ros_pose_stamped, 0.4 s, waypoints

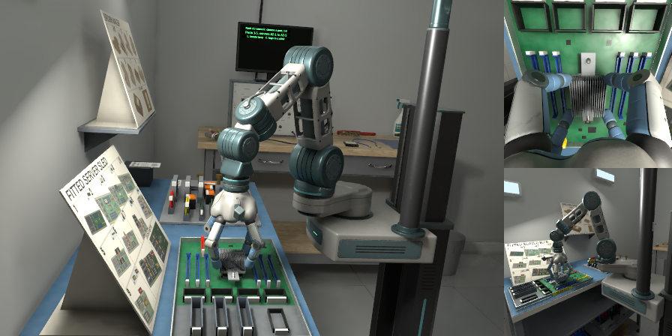R 425 292 50, 0 1 -100, 72 -69 -1, 80, tips 0 -49 157, 50 0 157, 0 50 157, -50 0 157. Base. Camera 513 1277 486, -12 -97 -22, -99 11 7
pose: {position: {x: 0.4252, y: 0.2918, z: 0.0496}, orientation: {x: -0.920, y: -0.391, z: 0.000, w: 0.005}}
gripper: {position: 0.0803}
thumb: {thumb_x: 0.0000, thumb_y: -0.0495, thumb_z: 0.1566}
index: {index_x: 0.0505, index_y: 0.0000, index_z: 0.1570}
middle: {middle_x: 0.0000, middle_y: 0.0498, middle_z: 0.1572}
ring: {ring_x: -0.0499, ring_y: 0.0000, ring_z: 0.1571}
base: {forward: 0.0000, left: 0.0000, turn_left: 0.000}

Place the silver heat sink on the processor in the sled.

pose: {position: {x: 0.4250, y: 0.2914, z: 0.0467}, orientation: {x: -0.920, y: -0.391, z: -0.001, w: 0.005}}
gripper: {position: 0.0653}
thumb: {thumb_x: 0.0000, thumb_y: -0.0294, thumb_z: 0.1520}
index: {index_x: 0.0188, index_y: 0.0000, index_z: 0.1473}
middle: {middle_x: 0.0000, middle_y: 0.0187, middle_z: 0.1477}
ring: {ring_x: -0.0186, ring_y: 0.0000, ring_z: 0.1476}
base: {forward: 0.0002, left: 0.0000, turn_left: 0.000}
